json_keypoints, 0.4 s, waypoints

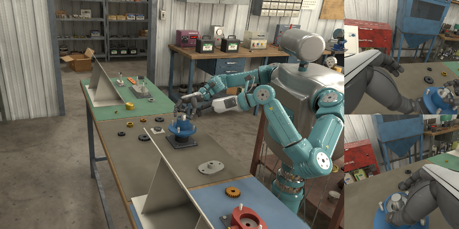R 626 -5 134, 36 65 -67, 87 -49 0, 38, tips 15 10 124, 15 83 125, 6 44 74. L 563 176 234, 23 -73 -64, -96 -29 0, 70, tips 15 -4 125, 21 -90 126, 4 -90 125. Base. Camera 891 1153 657, -17 -90 -40, -99 16 6
{"right": {"points": [582.3, -83.1, 214.3, 600.3, 8.9, 133.8, 651.0, -19.5, 133.7], "thumb": [15.4, 10.2, 124.4], "index": [15.0, 83.0, 125.3], "middle": [6.2, 43.7, 73.6]}, "left": {"points": [535.4, 264.4, 310.5, 519.6, 163.1, 233.5, 605.9, 189.6, 233.9], "thumb": [14.9, -4.5, 124.7], "index": [21.2, -89.7, 125.8], "middle": [4.2, -89.9, 125.4]}, "base": [0.0, 0.0, 0.000]}

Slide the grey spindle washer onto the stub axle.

{"right": {"points": [570.5, -116.9, 237.7, 593.4, -27.5, 157.2, 635.6, -51.6, 157.1], "thumb": [15.4, 17.9, 124.5], "index": [15.0, 74.8, 125.3], "middle": [6.2, 43.9, 74.0]}, "left": {"points": [535.5, 264.5, 310.7, 519.5, 163.2, 233.8, 606.2, 189.8, 234.1], "thumb": [15.1, -4.1, 124.7], "index": [21.1, -90.0, 125.8], "middle": [4.2, -90.0, 125.3]}, "base": [0.1, -0.1, 0.000]}
